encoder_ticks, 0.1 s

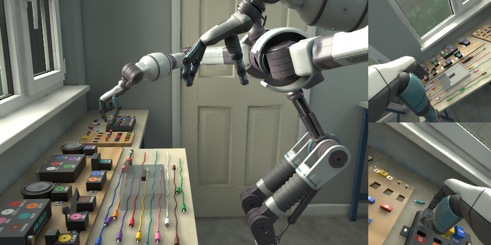R joints 114 51 -93 103 51 -63 65, 817 -210 68, 0 1 -100, 100 -2 0, 9, tips 20 38 153, 24 78 155, 9 56 79. L joints 102 131 -53 128 112 -63 3, 362 582 369, 0 0 -100, -100 0 0, 119, tips 22 14 152, 30 -130 154, 6 -130 154. Torso joints 388. Base. Camera 445 1503 487, 0 -97 -25, -100 0 0
3345,2625,988,3225,2625,1330,2783,9,20,38,153,24,78,155,9,56,79,3206,3538,1444,3500,3324,1336,2080,119,22,14,152,30,-130,154,6,-130,154,388,0,0,2048

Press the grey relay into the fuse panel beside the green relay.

3344,2625,988,3225,2624,1331,2783,0,30,85,130,33,31,129,9,56,78,3206,3537,1445,3500,3324,1336,2080,119,22,14,152,30,-130,154,6,-130,154,388,0,0,2048
